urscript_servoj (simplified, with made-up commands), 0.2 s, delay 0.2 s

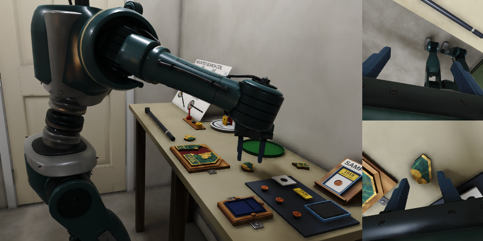R joints 60 60 -71 104 -106 86 -4, 435 -301 41, 0 0 -100, 73 -69 0, 51. L joints 110 72 -83 129 -69 106 -120, 316 281 277, 1 1 -100, 0 -100 -1, 110. Torso joints 429. Base. Camera -212 -828 392, 56 78 -29, 82 -57 5
right: servoj([1.0488, 1.0508, -1.2465, 1.8232, -1.8492, 1.5002, -0.0756])
right: rq_move(136)
left: servoj([1.9182, 1.2641, -1.4468, 2.2513, -1.2049, 1.8492, -2.0969])
left: rq_move(0)
set_torso([0.429])
set_base([0.000, 0.000, 0.0000])

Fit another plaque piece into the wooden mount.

right: servoj([1.0229, 1.0372, -1.2630, 1.8051, -1.8787, 1.4727, -0.0833])
set_base([0.000, 0.000, 0.0001])
